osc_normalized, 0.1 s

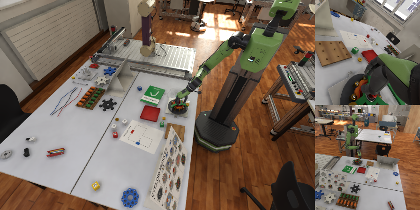R 458 -351 841, 0 0 -100, 75 -66 0, 36, tips 15 22 124, 23 72 125, 7 72 126, -10 40 66. Base. Camera 1326 -47 1789, -57 -35 -74, -56 83 3

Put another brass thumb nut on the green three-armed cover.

[-0.002, -0.003, -0.002, 0.000, 0.000, 0.000, 0.27, 0.000, 0.000, 0.000, 0.000, 0.000, 0.000, 0.000, 0.000, 0.000, 0.000, 0.000, 0.000, 0.092, -0.001, -0.062]
